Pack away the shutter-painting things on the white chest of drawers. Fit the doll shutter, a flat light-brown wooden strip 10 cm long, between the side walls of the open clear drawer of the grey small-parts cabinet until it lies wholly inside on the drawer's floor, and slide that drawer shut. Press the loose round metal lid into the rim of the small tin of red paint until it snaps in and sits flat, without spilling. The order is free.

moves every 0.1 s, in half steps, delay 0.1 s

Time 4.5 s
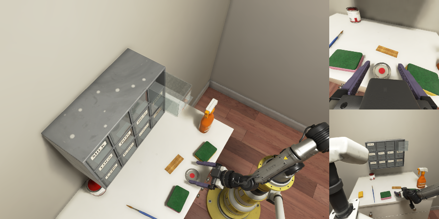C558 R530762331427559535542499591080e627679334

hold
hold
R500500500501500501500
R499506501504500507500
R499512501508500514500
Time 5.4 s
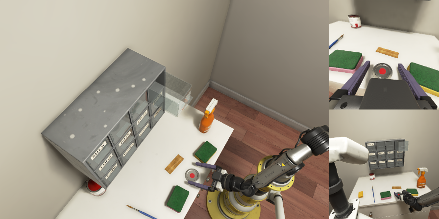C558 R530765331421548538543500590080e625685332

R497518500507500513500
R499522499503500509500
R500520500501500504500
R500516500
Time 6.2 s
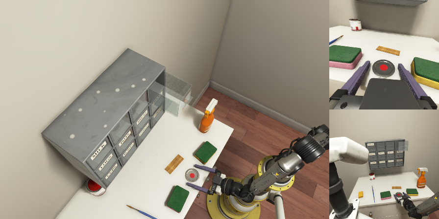C558 R529772331416535540543500590080e620692329

R500502500500500500460
R500500500501500499460
R500500500501500499490
R500502500500500500490
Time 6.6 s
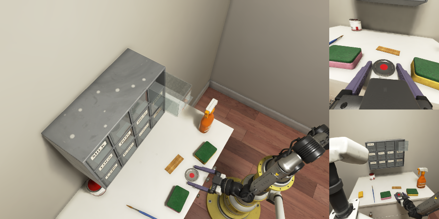C558 R529772331416535541543499590070e620692329

R500502500499500499490
hold
hold
hold
hold
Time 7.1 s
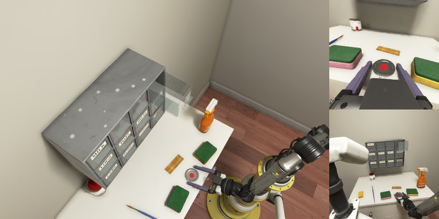C558 R529772330416536540543500590070e620692329

R496476501500500500500
R487450501501502501500
R463434499501506504500
R438434499501508507500
R418444499501508507500
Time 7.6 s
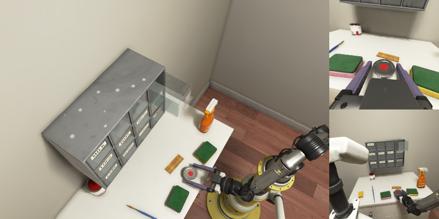C558 R525763331416535542545500589070e621688330

R407456499501510510500
R404460499501510510500
R404460499501508510500
R402462497503506509500
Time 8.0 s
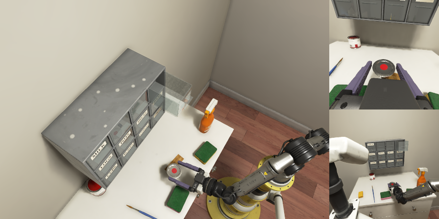C558 R508753330417530548551502586070e609689325

R401468493501504507500
R400472489500500506500
R400478486501496504500
R398486482501492501500
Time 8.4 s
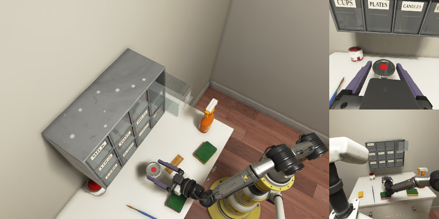C558 R487746329418525552555504584070e594694321

R396496476500484497500
R397506469500476494500
R399516465500472492500
R400522463500470489500
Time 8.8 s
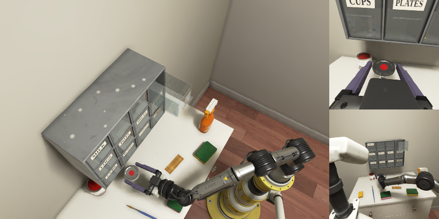C558 R461744324414526543546503589070e579700319

R401524467500470489500
R408520477500474492500
R417518486500480494500
R428514495500488497500
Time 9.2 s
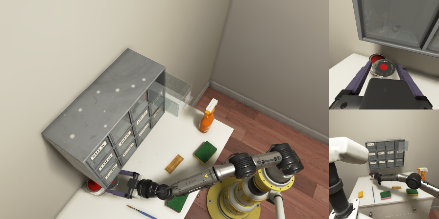C558 R440749318409533526527500596070e565709320

R442510501500494497500
R456506504
R470504504
R484502504
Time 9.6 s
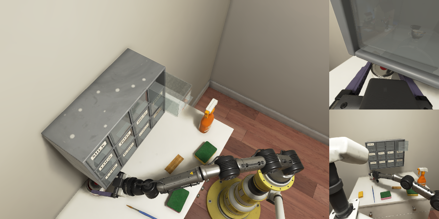C558 R427751318409536520521499598070e555718321

hold
R500500500
hold
hold
R501504496
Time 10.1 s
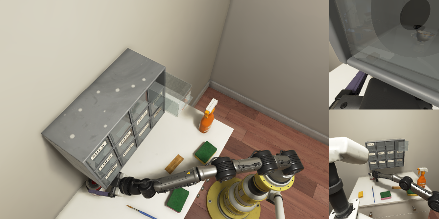C558 R425751318409535520521499598070e553721321

R502506493
R501506496
R500506500
R500504500
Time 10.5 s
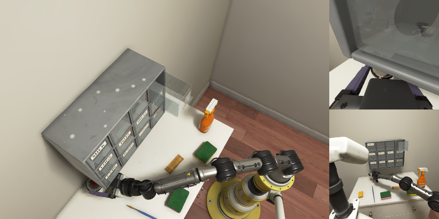C558 R425752317409536520521499598070e553721320

R500504500
hold
R500504500
R500506500
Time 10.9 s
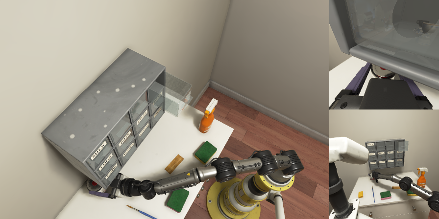C558 R425753317409535520521499598070e553721320

R500508500
R500512500
R501516499
R503522500
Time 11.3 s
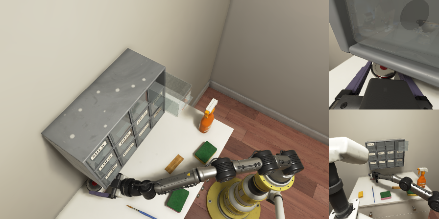C558 R425753317408535520521500598070e553722320

R503526500
R503530500
R504536499
R504540499
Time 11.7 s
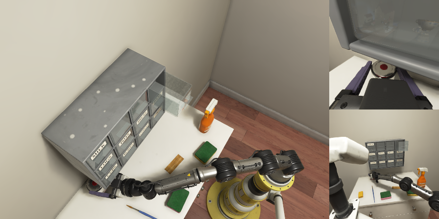C558 R425753317408533520521500598070e553722320

R506544500
R506550500
R507554499
R507556499
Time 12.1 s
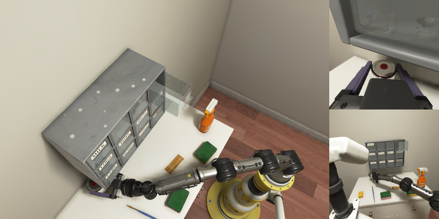C558 R425754317407532520521500598070e554723320

R508560500
R508566500
R508570500
R510576499
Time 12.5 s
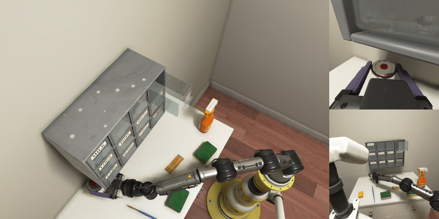C558 R425754317407530520521500598070e554723320

R511580500
R511584500
R511590500
R513594499
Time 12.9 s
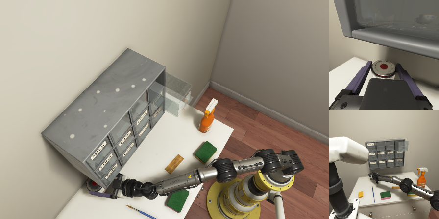C558 R425754317406528520521500598070e554724320

R513600499
R500502500500500500500
hold
hold
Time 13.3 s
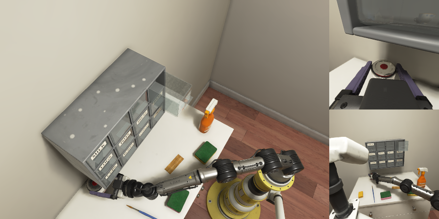C558 R425754317406527521521500598070e555725320

hold
hold
hold
R500502500499500499510
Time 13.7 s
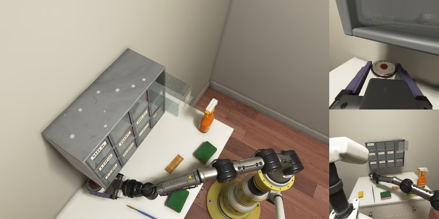C558 R425754317406527520521500598070e554725320

hold
hold
hold
hold
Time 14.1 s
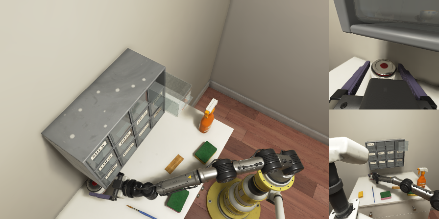C558 R425754317406528520521500598080e554725320

hold
hold
R500496500
R500490500
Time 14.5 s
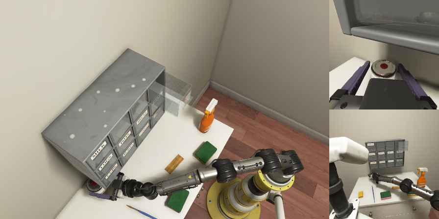C558 R425754317406528520521501598080e554725320

R500484500500500497500
R500488500
hold
hold
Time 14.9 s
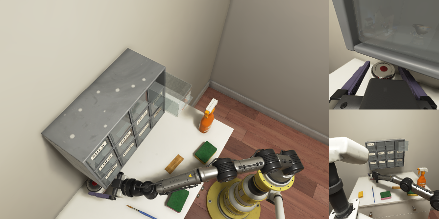C558 R425752317407529520521500598080e554722320

hold
R501498499500500500460
R503496500500500500460
R503498500500500500460
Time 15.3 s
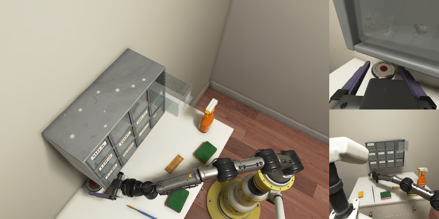C558 R425751317407529520521500598071e554722320

R500500500500500500460
R500500500500500500460
R500500500500500500465
R500502500
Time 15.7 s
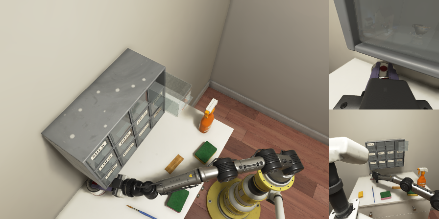C558 R426751317407529520521500598021e555722320

R500504500
R500506500
R500506500
R501512499
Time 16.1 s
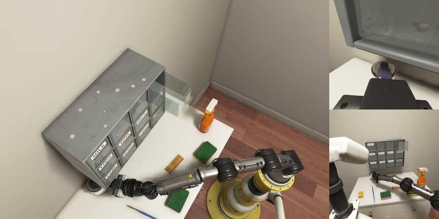C558 R426752317407529520521500598000e555722320

R503516500
R503526500500500500500
R504536501
R506544500
